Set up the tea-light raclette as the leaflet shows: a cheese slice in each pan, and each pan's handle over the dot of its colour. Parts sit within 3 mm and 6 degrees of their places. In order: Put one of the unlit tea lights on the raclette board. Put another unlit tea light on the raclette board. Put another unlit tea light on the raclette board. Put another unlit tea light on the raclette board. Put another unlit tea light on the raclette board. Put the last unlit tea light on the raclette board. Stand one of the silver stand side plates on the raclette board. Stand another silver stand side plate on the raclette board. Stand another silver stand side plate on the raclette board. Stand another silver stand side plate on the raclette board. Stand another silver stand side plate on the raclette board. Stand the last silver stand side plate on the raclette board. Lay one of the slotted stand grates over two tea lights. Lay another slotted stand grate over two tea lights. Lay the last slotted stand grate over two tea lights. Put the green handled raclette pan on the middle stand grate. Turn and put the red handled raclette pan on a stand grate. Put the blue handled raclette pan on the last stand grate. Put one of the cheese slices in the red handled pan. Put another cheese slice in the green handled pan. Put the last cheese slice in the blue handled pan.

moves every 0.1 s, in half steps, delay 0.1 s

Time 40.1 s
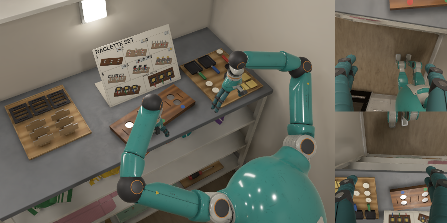C550 R578799521501600499419500441126t500425646i512574647m488574647e648761535 L497805466500600499581501559126t500575645i512426647m488426647e483769397

hold
B503502500
B512506501
B524513503
B535519504
B544524505
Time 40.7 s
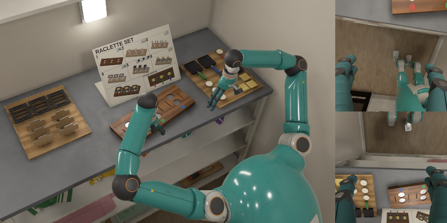C550 R571799524500600500420500441126t500425646i512574647m488574647e643761538 L491804469499600499580501560126t500575645i512426647m488426647e478769399

B550527506
B553529506
B554530506
B552529505
B547526505
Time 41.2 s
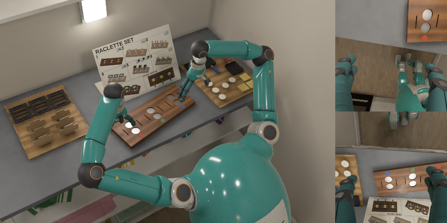C550 R539799536501600499421500439126t500425646i512574647m488574647e612761551 L459805480500600499579501561126t500575645i512426647m488426647e450769409

B540522505
B531517504
B520511502
B508505501
hold
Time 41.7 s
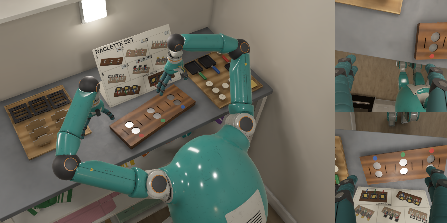C550 R518799544501600499422500438126t500425646i512574647m488574647e589761561 L440805486500600499578500563126t500575645i512426647m488426647e430769416

hold
hold
hold
hold
hold
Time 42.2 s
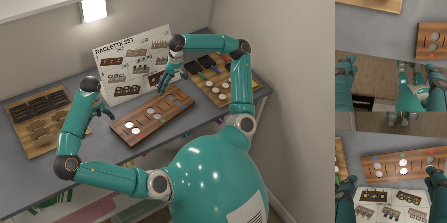C550 R519799543501600499422500438126t500425646i512574647m488574647e589761561 L441805486500600499578501563126t500575645i512426647m488426647e429769416

hold
R513508515t500507500i500493500m500493500
R529518531t500512500i500488500m500488500
R545526546t500511500i500489500m500489500
R555532560500502500500t500509499i500490499m500490499
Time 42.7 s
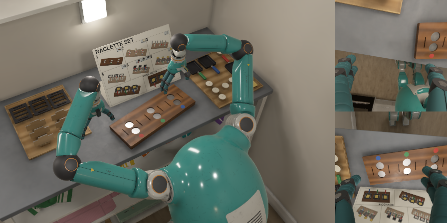C550 R524801548501600499422500438113t500434646i512564647m488564647e592763562 L441805486500600499578501563126t500575645i512426647m488426647e429769416

R562536568t500507500i500489500m500489500e571534511
R565540569t500506500i500489500m500489500e573534506
R565540571500502500500t500506500i500488500m500488500e570536502
R566540573t500507500i500489500m500489500e566534497
R565540571502502499500t500507500i500489500m500489500
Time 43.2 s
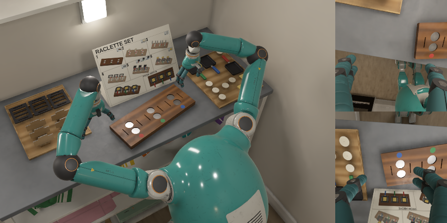C550 R541812566500600499421499439086t500445646i512548647m488548647e611773565 L441805486500600499578500563126t500575645i512426647m488426647e429769416

R567540571t500508500i500488500m500488500
R567538571t500509500i500488500m500488500
R565538571502502499500t500509500i500495500m500495500
R560536567t500509500i500495500m500495500
R556534562t500510500
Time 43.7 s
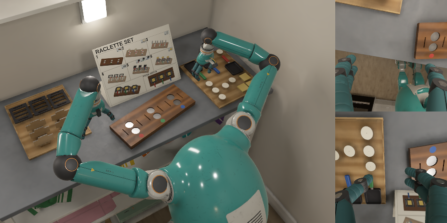C550 R559823586500600500420500440060t500457646i512534647m488534647e626782562 L441805486500600499578501563126t500575645i512426647m488426647e429769416

R548530552t500502499i500496499m500496499
R541524543500502500500t500511498i500489498m500489498
R530518532t500502500i500499500m500499500
R520512523t500511498i500494499m500494499
R510506511502500499500t500500501i500505501m500505501
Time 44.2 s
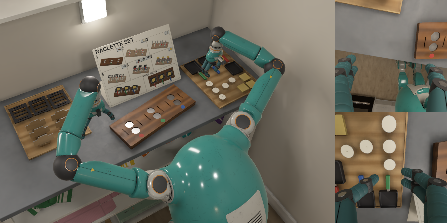C550 R570830598500600499419499441043t500467645i512527646m488527646e633786560 L441805486500600499578501563126t500575645i512426647m488426647e429769416

hold
hold
R500500500
R500504500t500499500
R500524500
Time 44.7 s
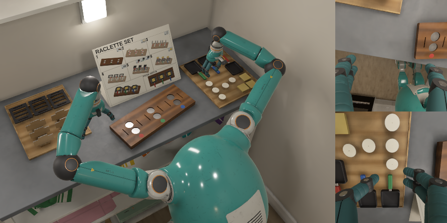C550 R571830599500600500419500441046t500468646i512531647m488531647e633786560 L441805486500600499578501563126t500575645i512426647m488426647e429769416

R499546498
R499556498
R499554498
R500542500
R500530500
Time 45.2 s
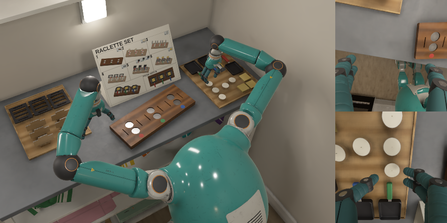C550 R571843598500600500419500441046t500467646i512531647m488531647e634788560 L441805486500600499578501563126t500575645i512426647m488426647e429769416

R500530500
R500532500
R500528500
R500518500
R500510500
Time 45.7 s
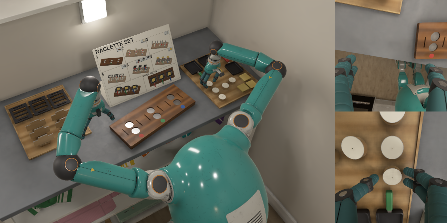C550 R571850598500600500419500441046t500467646i512531647m488531647e635789560 L441805486500600499578501563126t500575645i512426647m488426647e429769416

hold
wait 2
Rt500509500i500491500m500491500
Rt500512500i500488500m500488500
Rt500513500i500488500m500488500
Rt500502499i500499499m500499499
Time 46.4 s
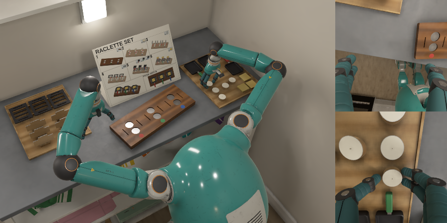C550 R571851598500600500419500441034t500474646i512525647m488525647e635790560 L441805486500600499578501563126t500575645i512426647m488426647e429769416

Rt500506497i500497498m500496498
Rt500511495i500493497m500492497
Rt500513495i500491497m500490497
Ri500490497m500489497
hold
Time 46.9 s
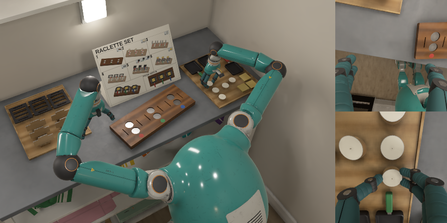C550 R571851598500600500419500441030t500476645i512524646m488524647e635790560 L441805486500600499578501563126t500575645i512426647m488426647e429769416

Rt500512497
hold
hold
R499488498
R499466498
R487446492
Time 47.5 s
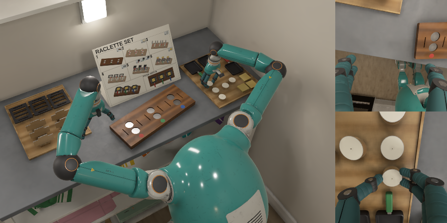C550 R571850598500600500419500441030t500476645i512523646m488523646e635789560 L441805486500600499578501563126t500575645i512426647m488426647e429769416

R467434477e481480506
R445438461
R426456446
R416478437
R411492434
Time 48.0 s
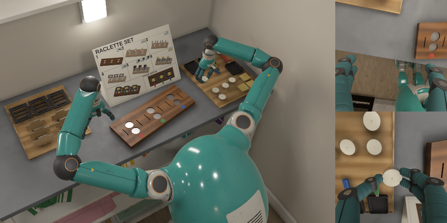C550 R560835590500600500419500441030t500476645i512523646m488523646e629785562 L441805486500600499578501563126t500575645i512426647m488426647e429769416

R412498436e435478521
R409500435e428478519
R409500435e421480517
R409502435e418482514
R411500434e415482509
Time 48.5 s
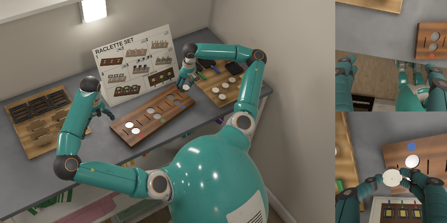C550 R535834572501600501419501441030t500476645i512523646m488523646e609780568 L441805486500600499578501563126t500575645i512426647m488426647e429769416

R411500434e411482504
R412500436498500501500e409484498
R409500435e405486491
R409500435e405488485
R411498434e405490478
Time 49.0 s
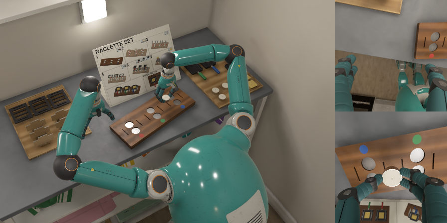C550 R511834555501600500419501441030t500476645i512523646m488523646e583775568 L441805486500600499578501563126t500575645i512426647m488426647e429769416

R411498432499500503500e405492472
R411500434e405496466
R414502437e409498460
R417504439e414502456
R428504448e426506459
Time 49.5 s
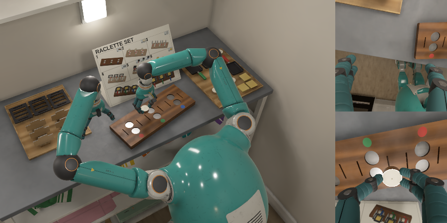C550 R486834537500600500419500441030t500476645i512523646m488523646e557773560 L441805486500600499578501563126t500575645i512426647m488426647e429769416

R439506455e440508463
R456512468e455508471
R472520480
R486516490
R495508497
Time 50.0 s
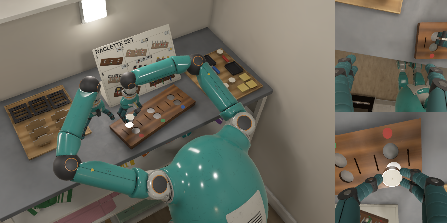C550 R471837526500600500419500441030t500476645i512523646m488523646e542775551 L441805486500600499578501563126t500575645i512426647m488426647e429769416

hold
hold
R499528504
R498552507
R499544504
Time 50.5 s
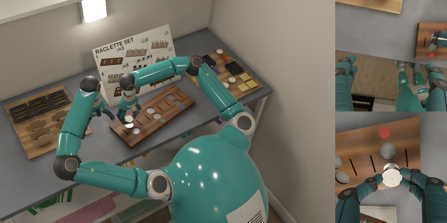C550 R471840526500600500419500441030t500476645i512523646m488523646e541777551 L441805486500600499578501563126t500575645i512426647m488426647e429769416

R499518503
R500508500
R500506500
R500504500
R500502500
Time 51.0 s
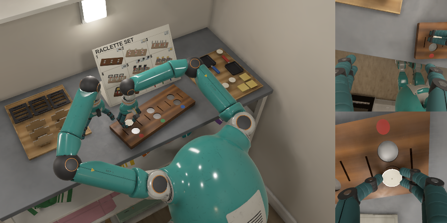C550 R470847527500600500419500441030t500476645i512523646m488523646e540781552 L441805486500600499578501563126t500575645i512426647m488426647e429769416

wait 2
R500500500t500506498i500495499m500495499
Rt500499500i500499500m500499500
Rt500498500i500502500m500502500
Rt500498500i500503500m500503500
Rt500497500i500504500m500504500
Rt500494500i500506500m500506500
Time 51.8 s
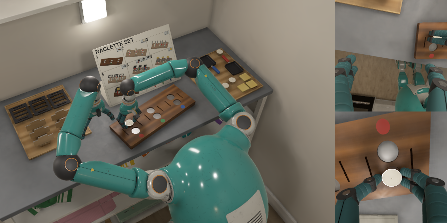C550 R470847527500600500419500441034t500474645i512525646m488525647e540781552 L441805486500600499578501563126t500575645i512426647m488426647e429769416

hold
Rt500496500
hold
hold
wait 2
R502490499
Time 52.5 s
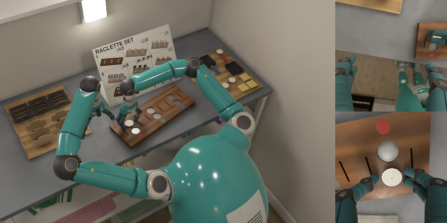C550 R470847527500600500419500441046t500468645i512531647m488531647e540781552 L441805486500600499578501563126t500575645i512426647m488426647e429769416

R505470503
R525462511e526474508
R559472525e555472528
R585484535e579480544
R595492541e589488547
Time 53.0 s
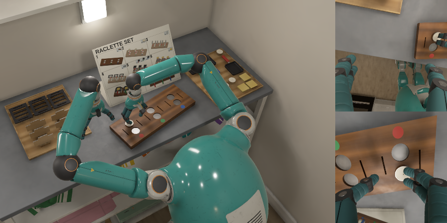C550 R479841530499600500419499441047t500468645i512531647m488531647e547776555 L441805486500600499578500563126t500575645i512426647m488426647e429769416

R598496542e594492543
R600500541e598496537
R600502543e600500530
R600500543
R598500542
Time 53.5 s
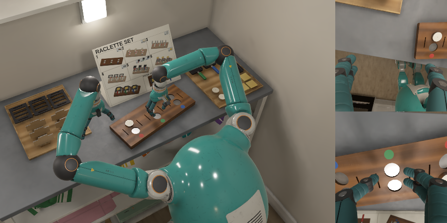C550 R506840542499600500419499441047t500468645i512531647m488531647e574774566 L441805486500600499578501563126t500575645i512426647m488426647e429769416

R600500543
R600500543
R600500541e609512492
R600500541501500497500e608512484
R598498542
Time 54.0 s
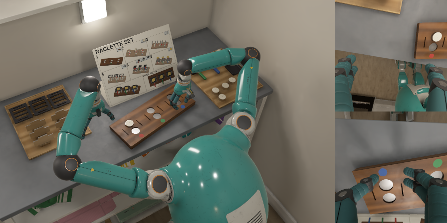C550 R534840553499600500419499441047t500468645i512531647m488531647e604778569 L441805486500600499578500563126t500575645i512426647m488426647e429769416

R600500543
R600502543
R600500543
R598500542
R595500541
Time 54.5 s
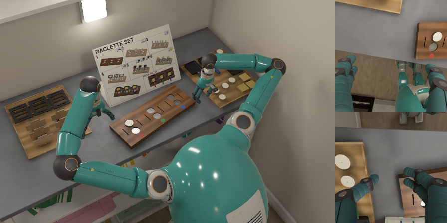C550 R561840564499600500419499441047t500468645i512531646m488531647e633785560 L441805486500600499578500563126t500575645i512426647m488426647e429769416

R590500538
R580500533
R566500529e539524464
R552502523
R537502517
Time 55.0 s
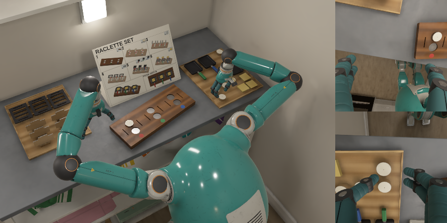C550 R583840573499600499419499441047t500468645i512531646m488531647e651792546 L441805486500600499578501563126t500575645i512426647m488426647e429769416

R525502511
R509502503
hold
R500500500
hold
R496508501
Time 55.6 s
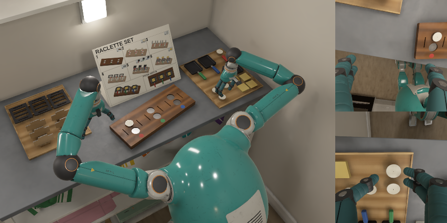C550 R587841575500600500419500441047t500468645i512531646m488531647e654794543 L441805486500600499578501563126t500575645i512426647m488426647e429769416

R490526501502500499500
R490538501
R494538500
R497532499
R500524500
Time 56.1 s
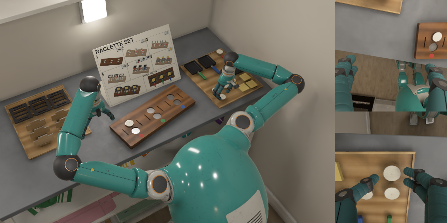C550 R586847576500600500419500441047t500468645i512531646m488531647e653794544 L441805486500600499578501563126t500575645i512426647m488426647e429769416

R500516500
R500506500
hold
hold
hold
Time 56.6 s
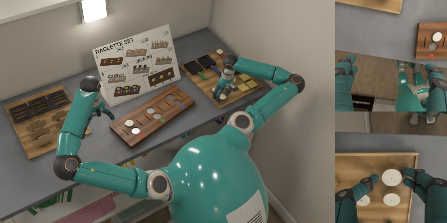C550 R586851575500600500419500441047t500468645i512531646m488531647e653794543 L441805486500600499578501563126t500575645i512426647m488426647e429769416

Rt500504500i500496500m500495500
Rt500512500i500488500m500488500
Rt500512500i500488500m500488500
Rt500512500i500488500m500489500
Rt500502499i500499499m500498499
Rt500507496i500496497m500495497
Rt500513494i500492496m500491496
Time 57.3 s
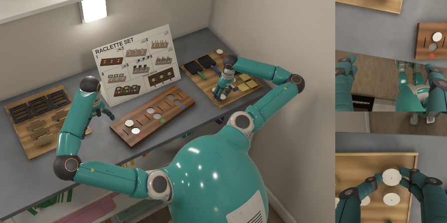C550 R586851575500600500419500441031t500475647i512523648m488523648e653794543 L441805486500600499578501563126t500575645i512426647m488426647e429769416

hold
Rt500513496i500490498m500490497
hold
hold
hold
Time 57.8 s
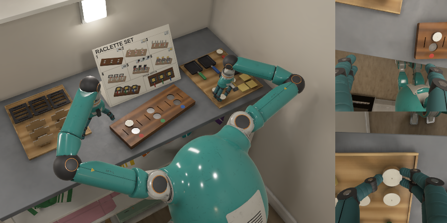C550 R586851575500600500419500441030t500476645i512524646m488523646e653794543 L441805486500600499578501563126t500575645i512426647m488426647e429769416

R500496500
R499480498
R492460496
R467452483
R441454469
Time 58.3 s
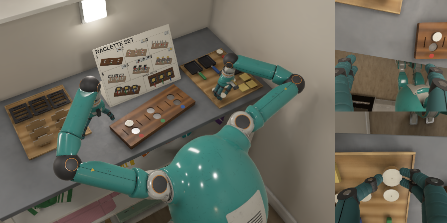C550 R585846575500600500419500441030t500476645i512523646m488523646e653793544 L441805486500600499578501563126t500575645i512426647m488426647e429769416

R421468458
R411484451
R405494449
R405498449e418468552
R405500449498500501500e410464546
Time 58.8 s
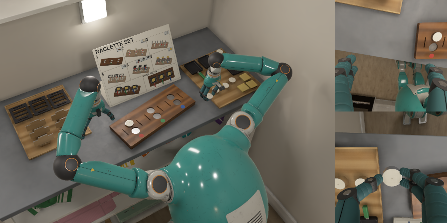C550 R564839564501600501419501441030t500476645i512523646m488523646e638787557 L441805486500600499578501563126t500575645i512426647m488426647e429769416

R405500449e404464540
R405500449e397468533
R405500449e395470526
R407500448e392472516
R405500449
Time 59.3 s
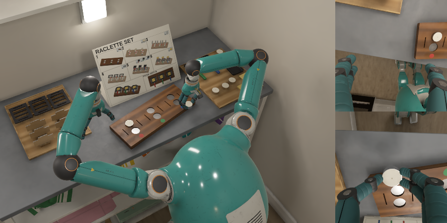C550 R538839550501600501419501441030t500476645i512523646m488523646e610778567 L441805486500600499578501563126t500575645i512426647m488426647e429769416

R406500451
R405500449
R407500448499500503500e396486485
R408500450e400486476
R408500450e400492471
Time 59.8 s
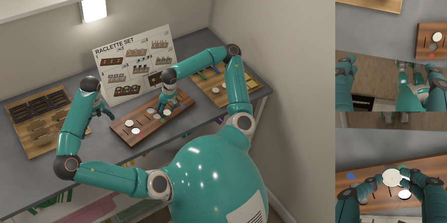C550 R512839536501600500419501441030t500476645i512523646m488523646e579773567 L441805486500600499578501563126t500575645i512426647m488426647e429769416

R408500450e403498466
R411502451e410500462
R418504455e420504461
R433506463e434510467
R446508471498500501500e448510471
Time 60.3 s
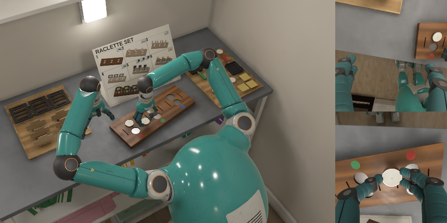C550 R488840523501600500419501441030t500476645i512523647m488523646e553772557 L441805486500600499578501563126t500575645i512426647m488426647e429769416

R464514480
R480518490
R492514496
R497506499
hold
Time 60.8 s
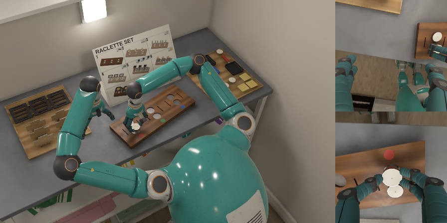C550 R479843518501600500419500441030t500476645i512523647m488523646e544775552 L441805486500600499578501563126t500575645i512426647m488426647e429769416

hold
R501506502
R499514503
R498516501
R500512500
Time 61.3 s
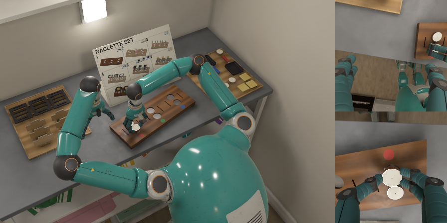C550 R478845518501600500419500441030t500476645i512523647m488523646e544776553 L441805486500600499578501563126t500575645i512426647m488426647e429769416

R500508500
R500506500
R500504500
R500504500
hold
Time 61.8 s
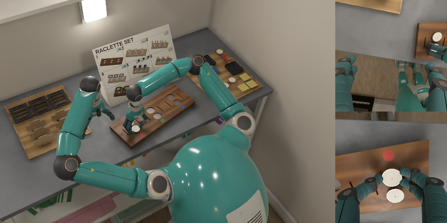C550 R478847518501600500419500441030t500476645i512523647m488523646e543777553 L441805486500600499578501563126t500575645i512426647m488426647e429769416

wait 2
Rt500506499i500495499m500495499
Rt500500501i500499500m500499500
Rt500499500i500502500m500502500
Rt500498499i500503500m500503500
Rt500497499i500504500m500504500
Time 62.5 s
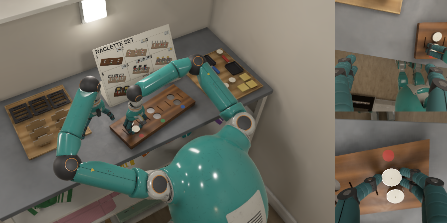C550 R478847518501600500419500441033t500474646i512524647m488524647e543777553 L441805486500600499578501563126t500575645i512426647m488426647e429769416

Rt500494500i500506500m500506500
hold
hold
Rt500498500
hold
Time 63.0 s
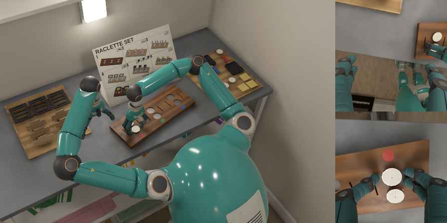C550 R478847518500600500419500441046t500468645i512531647m488531647e543777553 L441805486500600499578501563126t500575645i512426647m488426647e429769416

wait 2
R501490502
R503470503
R521462514500498500500
R548470533500494500500e553480527
R571484549500492500500e574484539
